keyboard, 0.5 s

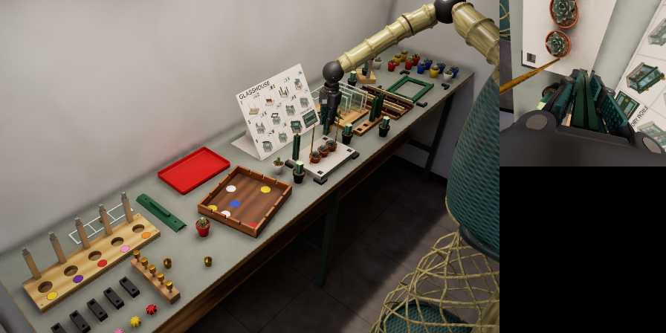R 335 1009 1599, 0 100 0, -72 0 70, 19. Base. Camera 1134, 0 62 79, 100 0 0

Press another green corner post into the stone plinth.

> f22 x19
